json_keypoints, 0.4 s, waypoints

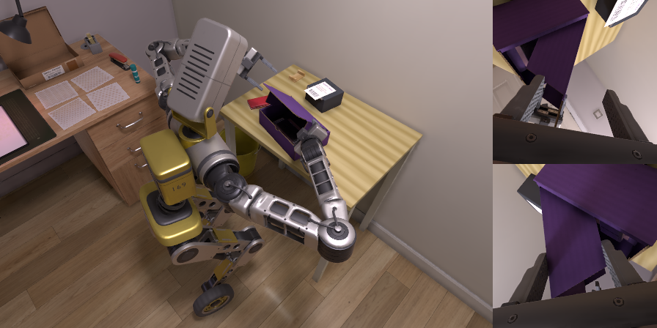R 426 -70 127, 51 76 -40, -67 6 -74, 64. L 415 189 186, 49 -70 -51, 73 1 69, 74. Base. Camera -158 -681 940, 30 56 -77, 87 -49 -1
{"right": {"points": [364.4, -161.1, 174.5, 454.0, -72.5, 157.8, 397.9, -67.3, 95.4]}, "left": {"points": [355.6, 273.6, 247.5, 449.0, 189.8, 218.2, 380.5, 188.7, 153.8]}, "base": [0.0, 0.0, 0.000]}

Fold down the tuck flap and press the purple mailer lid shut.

{"right": {"points": [364.6, -161.8, 174.1, 450.9, -72.6, 154.3, 401.4, -68.0, 99.0]}, "left": {"points": [402.4, 210.0, 341.7, 490.1, 142.1, 276.0, 409.0, 148.4, 228.7]}, "base": [-0.2, 0.2, 0.000]}
